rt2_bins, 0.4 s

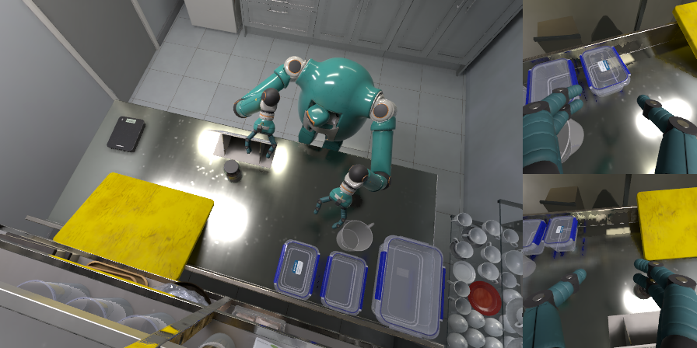R 519 -129 1218, 72 18 -67, 25 -97 0, 68, tips 0 -43 145, 12 42 147, -12 42 146. L 596 253 1128, 76 -6 -65, -12 -99 -5, 78, tips 0 48 146, 12 -47 146, -12 -47 146. Base. Camera 906 174 2246, -28 -22 -93, -54 84 -4

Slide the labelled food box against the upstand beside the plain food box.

0 128 128 128 128 128 128 119 128 128 128 128 128 128 128 128 128 124 129 130 128 129 126 98 128 128 128 128 128 128 128 128 128 128 128 128
